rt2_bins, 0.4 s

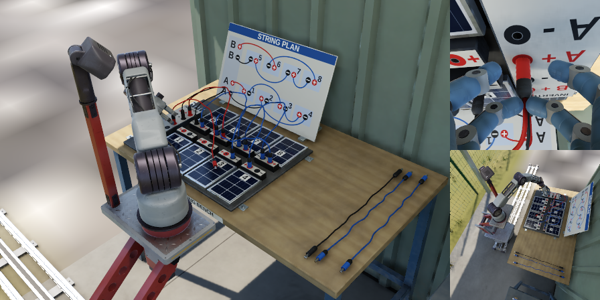R 714 595 87, 59 -4 -80, 8 100 1, 43, tips 18 -29 147, 18 30 147, -18 8 141, -18 -10 141. Camera -415 -1007 1267, 55 60 -58, 71 -70 -6

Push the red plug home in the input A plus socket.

0 126 129 141 128 128 128 168 128 128 128 128 128 128 128 128 128 128 128 128
